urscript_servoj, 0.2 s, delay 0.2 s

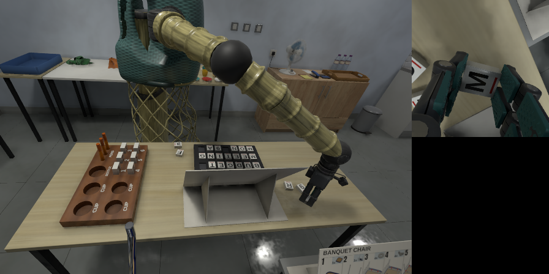R joints 91 47 52 65 -76 -59 -140, 845 -549 77, -2 -7 -100, -43 -90 7, 41. Torso joints 829. Base. Camera 504 -1145 705, -15 79 -59, 96 25 9
servoj([1.5903, 0.8283, 0.9032, 1.1429, -1.3241, -1.0263, -2.4452])
rq_move(161)
set_torso([0.829])
set_base([0.000, 0.000, 0.0000])

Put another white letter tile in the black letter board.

servoj([1.7397, 0.9260, 0.8531, 1.4904, -1.4087, -1.0105, -1.8454])
rq_move(183)
set_torso([0.832])
set_base([0.000, 0.000, -0.0002])
